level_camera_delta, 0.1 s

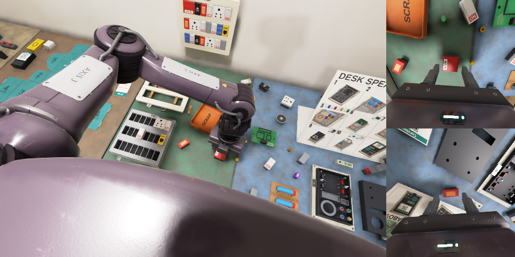R 671 652 178, 0 100 0, -96 0 -27, 56. L 108 652 244, 0 100 0, 91 0 -41, 56. Base. Camera 715, 0 89 46, 100 0 0

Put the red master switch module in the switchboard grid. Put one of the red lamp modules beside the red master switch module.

R500507499 L500508500 B500500500
